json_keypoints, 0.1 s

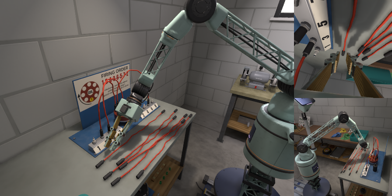R 735 660 72, 1 74 -67, -100 -3 -4, 27. Base. Camera 249 1042 661, 51 -73 -47, -81 -58 2
{"arm": {"points": [733.9, 571.3, 152.4, 758.2, 661.0, 73.1, 711.5, 659.7, 71.0]}, "base": [0.0, 0.0, 0.000]}

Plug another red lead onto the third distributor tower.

{"arm": {"points": [735.8, 569.9, 145.8, 757.3, 662.2, 68.5, 710.5, 661.2, 68.5]}, "base": [0.0, -0.1, 0.000]}
